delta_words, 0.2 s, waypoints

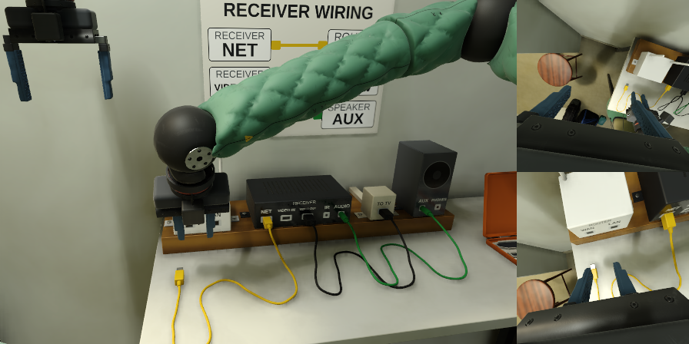R -107 316 538, -7 91 41, 98 0 18, 38. L -303 84 568, 0 100 0, 97 0 23, 110. Camera 1213, 0 36 93, 100 -1 0

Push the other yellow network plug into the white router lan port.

R left 31 near 17 ccw 1 L right 0
